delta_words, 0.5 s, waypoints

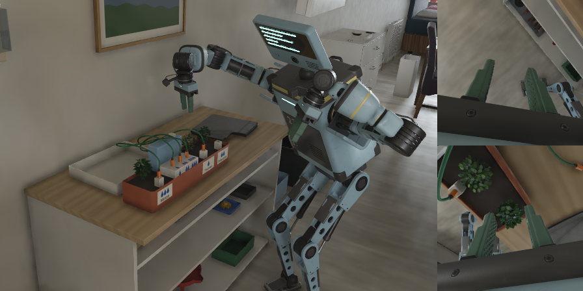R -99 643 1865, 10 99 7, -61 1 79, 39. L 280 566 1421, -37 93 -2, -8 -1 100, 43. Base. Camera 905, 2 40 92, 100 -5 0

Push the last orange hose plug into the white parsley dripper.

R left 46 down 40 away 104 tipaway 18 ccw 25 tipright 15 open 3 L right 0 B500500500
